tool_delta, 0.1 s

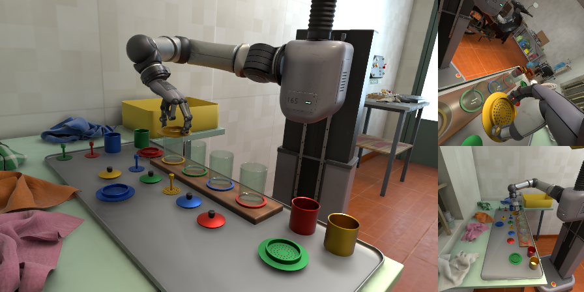R -100 178 702, 0 100 -1, 83 -1 -56, 53, tips 13 6 105, 20 72 106, 6 72 105, -9 36 47. Base. Camera 327, 2 30 95, 100 -6 0

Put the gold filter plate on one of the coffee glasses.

R548454496501500491485t500515499i499492500m500491499r500500500 B500500500
